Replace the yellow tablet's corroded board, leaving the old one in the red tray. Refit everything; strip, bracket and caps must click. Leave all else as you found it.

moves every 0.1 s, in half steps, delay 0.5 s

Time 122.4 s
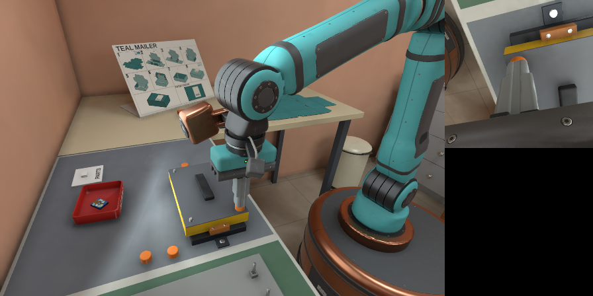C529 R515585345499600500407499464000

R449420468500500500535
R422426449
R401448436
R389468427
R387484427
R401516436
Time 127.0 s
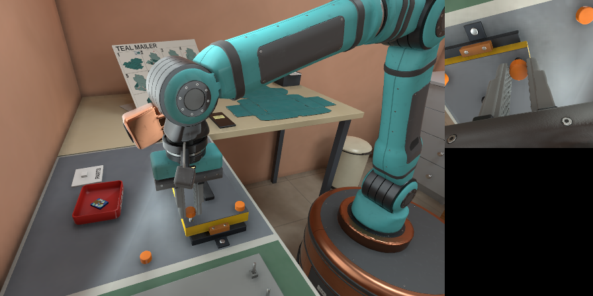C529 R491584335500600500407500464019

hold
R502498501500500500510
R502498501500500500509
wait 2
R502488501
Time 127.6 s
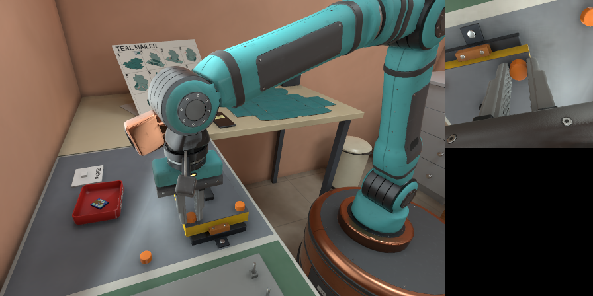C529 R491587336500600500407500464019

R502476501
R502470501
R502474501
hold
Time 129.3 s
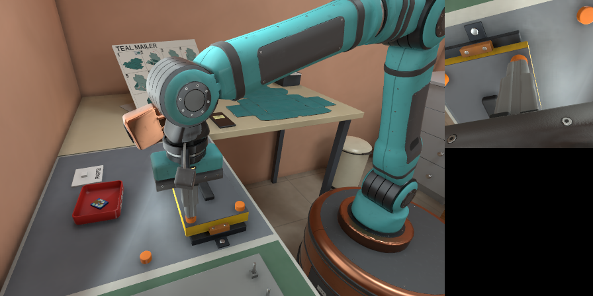C529 R491583336500600500407500464000

hold
hold
R501498503
R498468499
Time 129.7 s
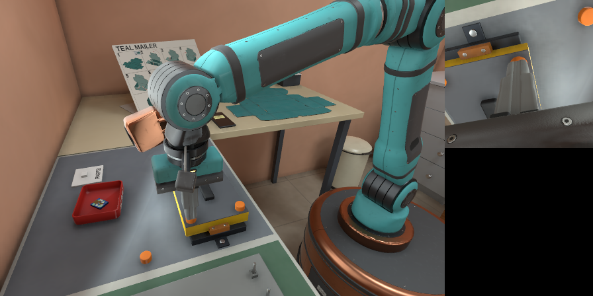C529 R491585335499600500407499464000

R481450487
R460440470500500500535
R435468449
R418510437
R418550437
R429572447
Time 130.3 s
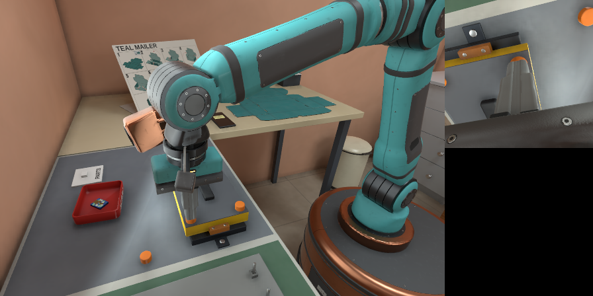C529 R491585335500600500407500464000

R453574463
R473566479
R491544491
hold
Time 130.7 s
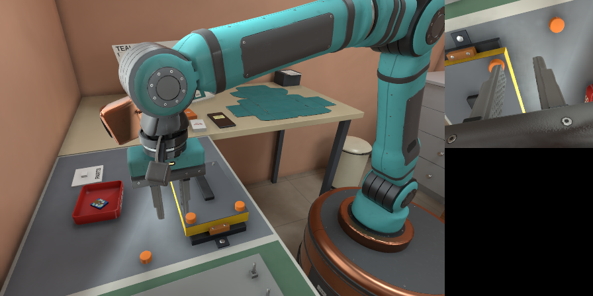C529 R483579329500600500407500464035

hold
hold
hold
R501506503
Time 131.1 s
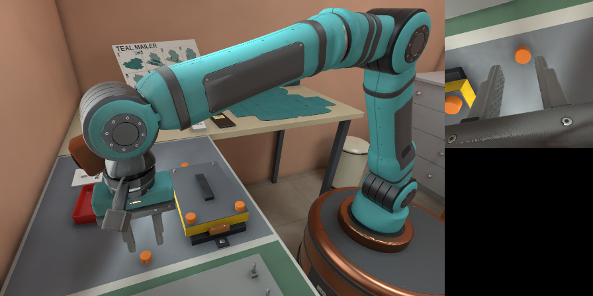C529 R473590322501600501407501464035

R501514503
R501520503
R500518500
R502512501
hold
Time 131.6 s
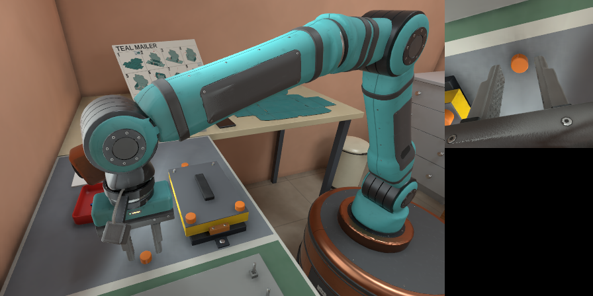C529 R473593321500600500407500464035

hold
hold
R502496501500500500465
hold
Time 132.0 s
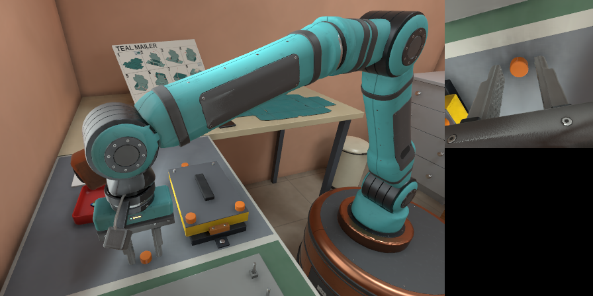C529 R472596321500600500407500464035

hold
hold
hold
hold
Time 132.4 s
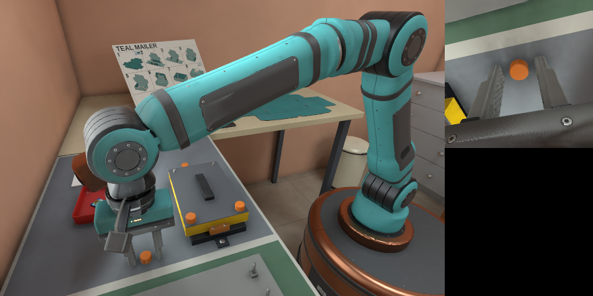C529 R472597321500600500407500464035

R502468507
R503438516
R504410539
R506400565
R508406591
R510414609
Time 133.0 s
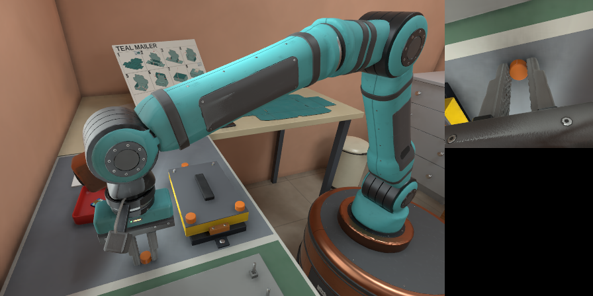C529 R472597321500600500407500464019

R511430620
R513444626
R513458633
R511468637
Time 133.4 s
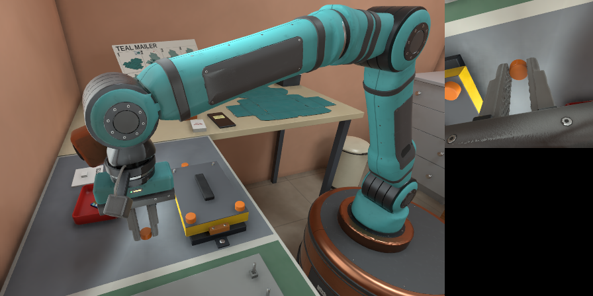C529 R473587326500600500407500464019

R511478637
R511492632
R511526613
R509558587
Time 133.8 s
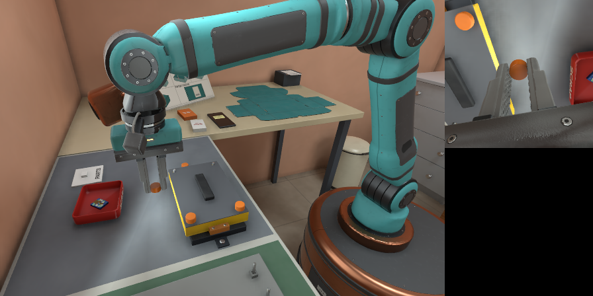C529 R474574346500600500407500464019

R506574551
R504574525
R503556509
R503538503
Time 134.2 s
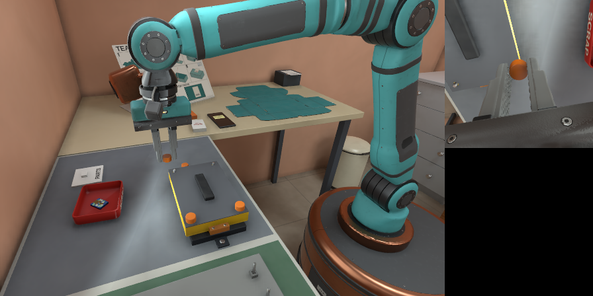C529 R475572367500600500407500464019

R501520503
hold
R502500501
hold
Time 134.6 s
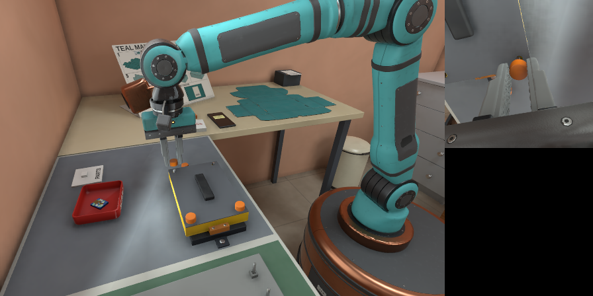C529 R476583376501600500407501464019

hold
R502498501499500502510
R502498501499500502509
hold
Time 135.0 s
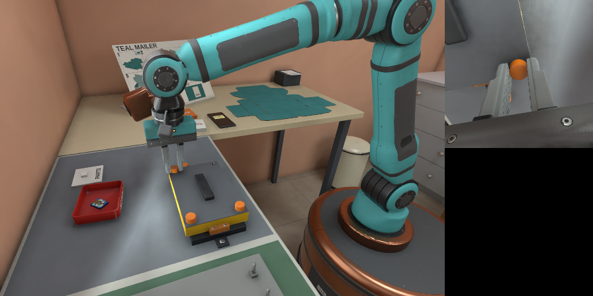C529 R476587376500600500407500464019

hold
R502490501
R502476501
R502470501
R504474501
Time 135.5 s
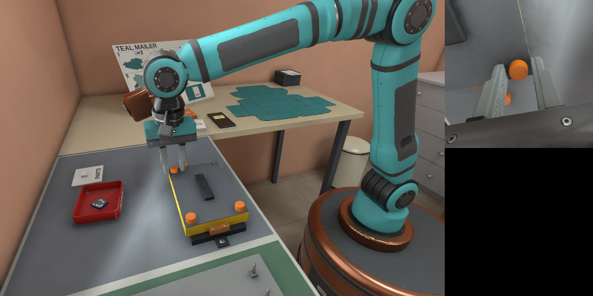C529 R476587376500600500407500464028

hold
hold
R502496501500500500472
hold
hold
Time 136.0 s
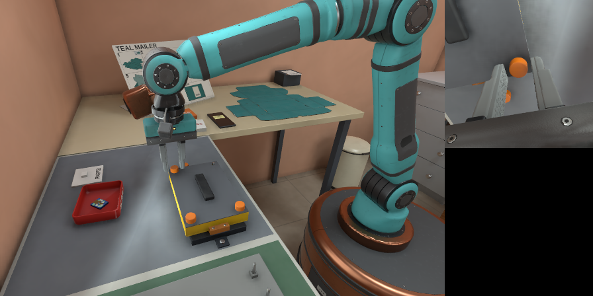C529 R476585376500600500407500464028

hold
R501498503
R501506503
R501516503
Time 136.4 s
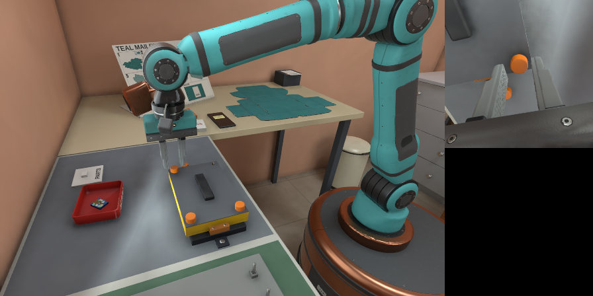C529 R476583376500600500407500464027

R502526501
R502530501
R502528501
hold
hold
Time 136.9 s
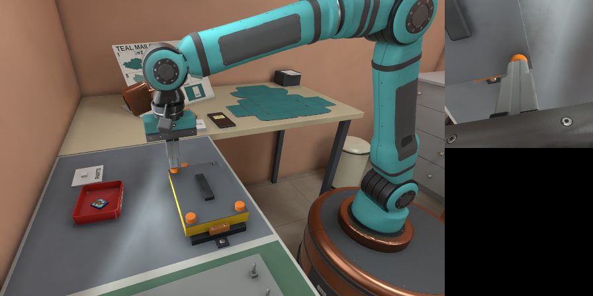C529 R476583376500600500407500464000

hold
R502496501
R504468508
R509466543
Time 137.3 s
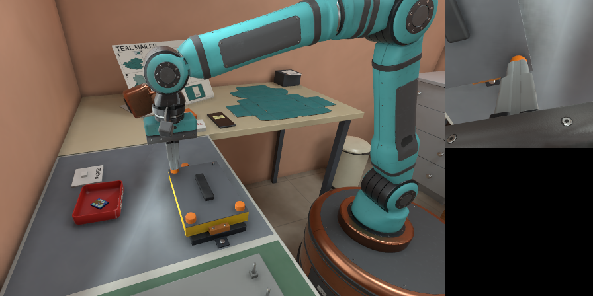C529 R476585376499600500407499464000

R516476583500500500535
R523512609
R520548606
R516566577
R510566547
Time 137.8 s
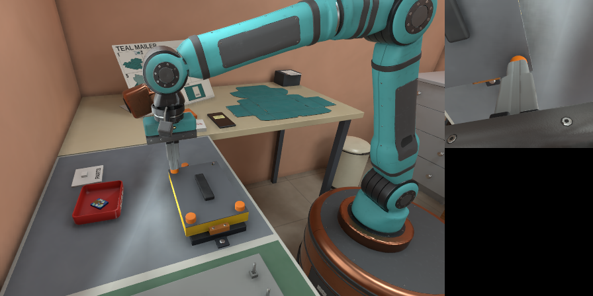C529 R476585376500600500407500464000

R507544523
hold
hold
hold
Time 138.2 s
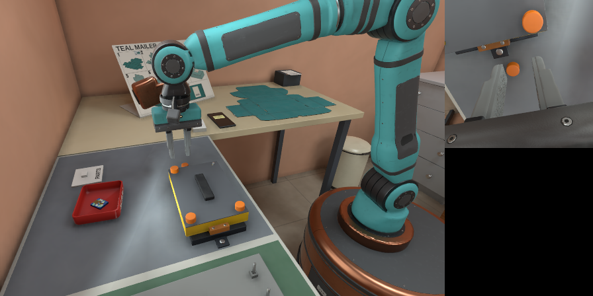C529 R478584389500600500407500464035

R502498501
hold
R502502501
R502510501
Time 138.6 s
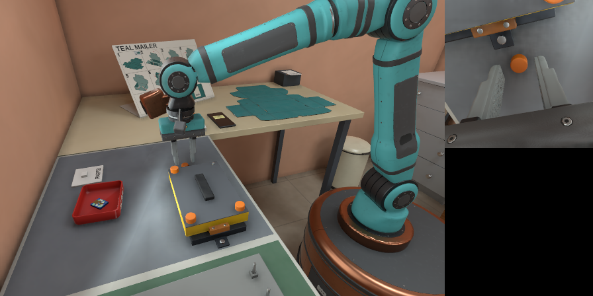C529 R479593395500600500407500464035

R502516501
R502520501
R502516501
hold
hold
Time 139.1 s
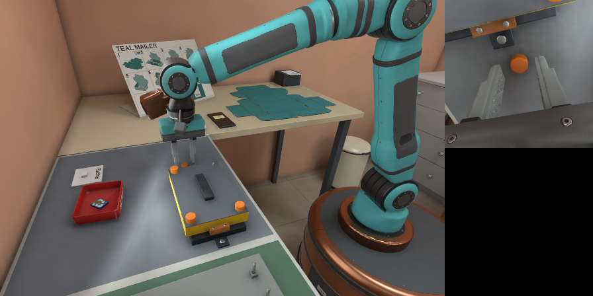C529 R479594396500600500407500464035

hold
R501498503500500500465
hold
hold
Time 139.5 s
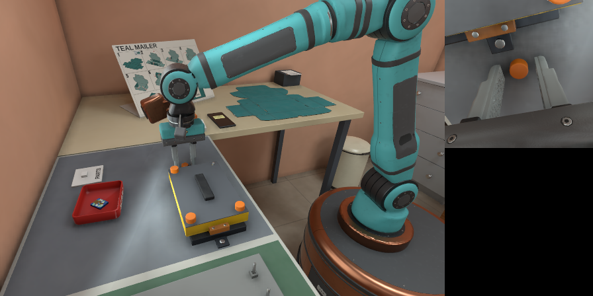C529 R479597395500600500407500464035

hold
hold
hold
R504470501
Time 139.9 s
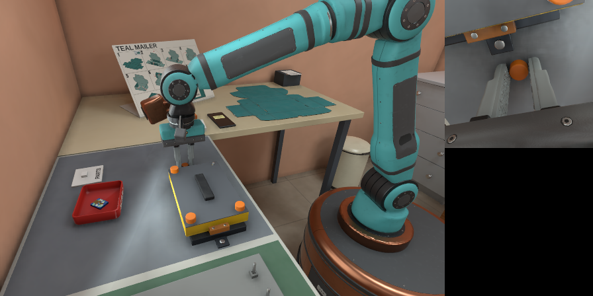C529 R479597395500600500407500464019

R506440500
R512404496
R522384491
R538380481
R556388472
R578424461
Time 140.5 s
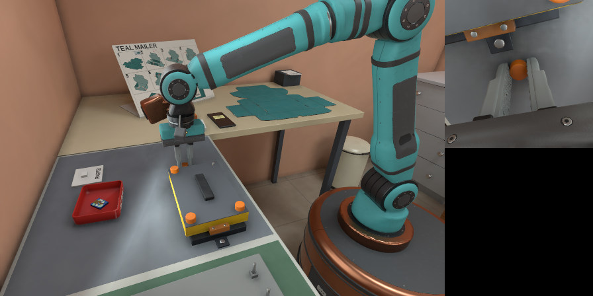C529 R479596396500600500407501464019

R594466453
R590518456
R575554464498500499500
R547570478
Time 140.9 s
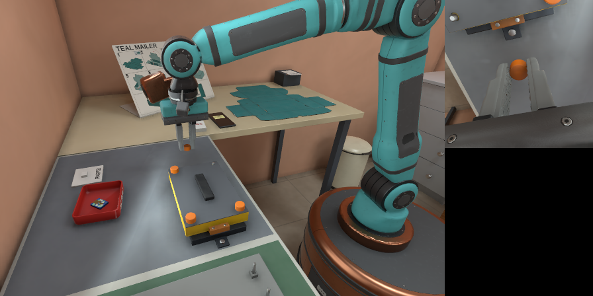C529 R482579394500600501407500464019

R525568489
R509552497
R504534499
R502518501
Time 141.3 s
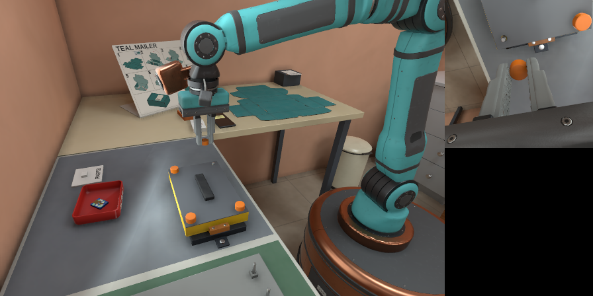C529 R496574387500600501407500464019

hold
hold
hold
hold
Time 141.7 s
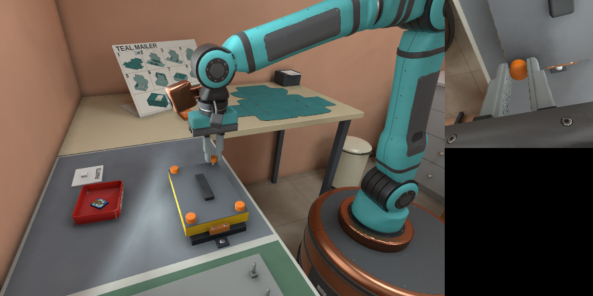C529 R500585385500600500407500464019

R502498501500500500510
R502498501500500500509
hold
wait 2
R502484501
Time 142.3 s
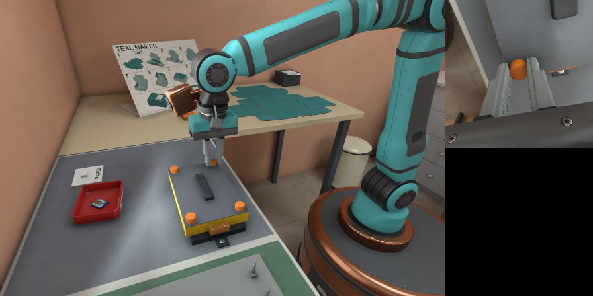C529 R500587385500600500407500464019

R502472501
R502470501
hold
hold
R501496503
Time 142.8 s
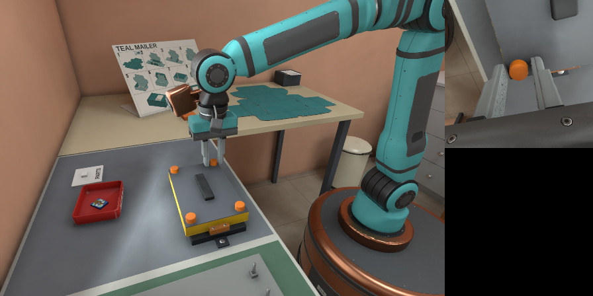C529 R500587385500600500407500464028

R501498503499500502472
hold
hold
R504496501
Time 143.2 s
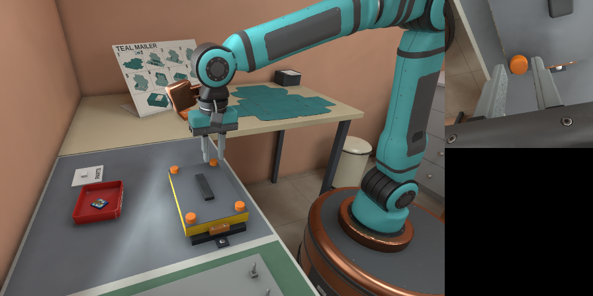C529 R500584385500600500407500464028

R504498501
R504506501
R502516501
R502526501
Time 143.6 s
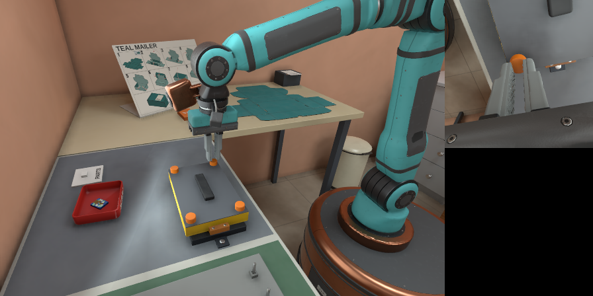C529 R499583385500600500407500464000

R502530501
R502528501
hold
hold
hold
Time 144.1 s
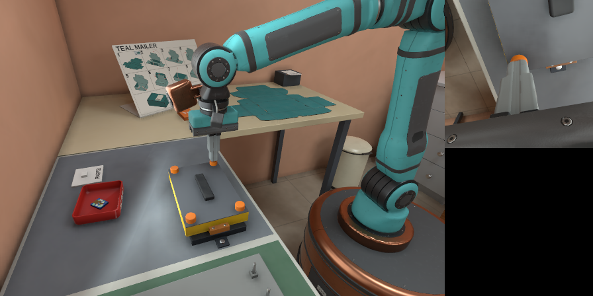C529 R500584385500600500407500464000

R502502501
R504474501
R512438502
R523402506500500500540
R545384511500500500540
R562390516500500500540
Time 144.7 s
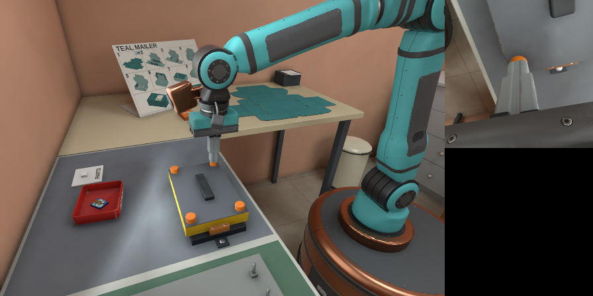C529 R500585385499600500407499464000

R574412518500500500540
R582434519500500500524
R578460518
R566478516
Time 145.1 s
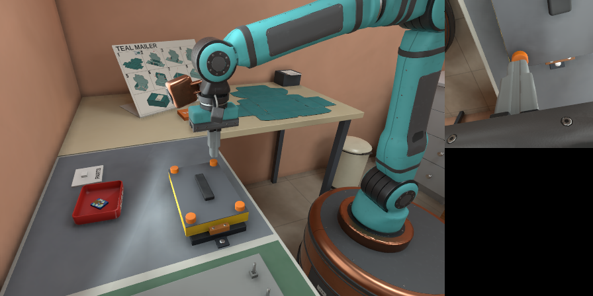C529 R500579385500600500407500464006

R545490511
hold
R509498503
hold
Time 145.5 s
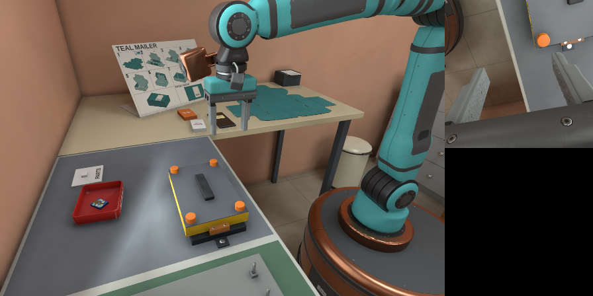C529 R511564388500600500407500464070

hold
hold
hold
hold
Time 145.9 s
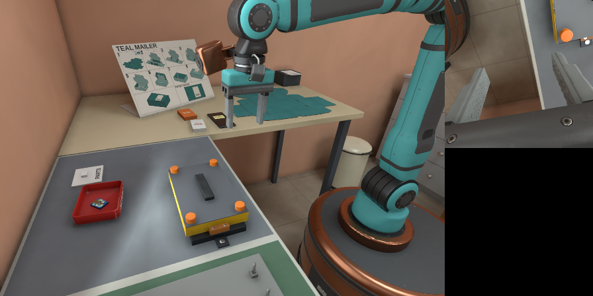C529 R519561389500600500407500464070

hold
hold
hold
hold
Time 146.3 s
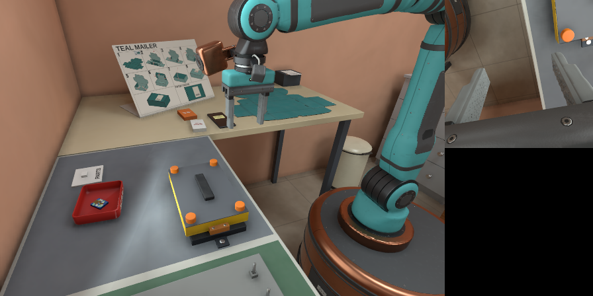C529 R519561390500600500407500464070

hold
hold
hold
hold
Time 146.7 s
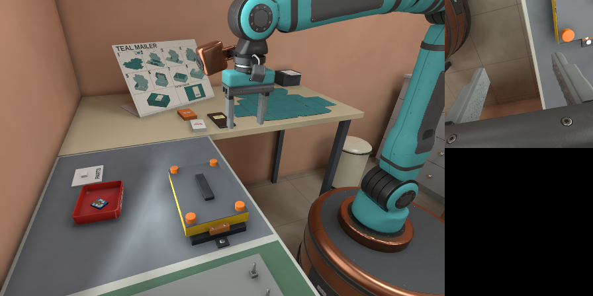C529 R519561390500600500407500464070

done
